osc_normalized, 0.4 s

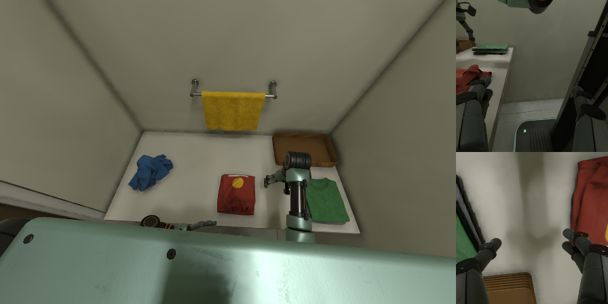R 404 -219 91, 0 0 -100, 5 100 1, 100, tips 0 -59 146, 12 57 147, -12 58 146. L 142 82 84, -12 -97 -23, -99 12 0, 126, tips 0 74 146, 12 -73 147, -12 -73 147. Base. Head 5 57. Camera 123 -5 790, 54 5 -84, 9 -100 -1

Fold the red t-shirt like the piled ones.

[-0.003, 0.022, 0.007, -0.005, -0.001, 0.000, -0.59, 0.000, 0.000, 0.000, 0.000, 0.000, 0.000, 0.000, 0.000, 0.000, -0.003, 0.022, -0.002, -0.005, -0.001, 0.000, -1.00, 0.000, 0.000, 0.000, 0.000, 0.000, 0.000, 0.000, 0.000, 0.000, -0.111, 0.637, 0.034, 0.000, 0.000]
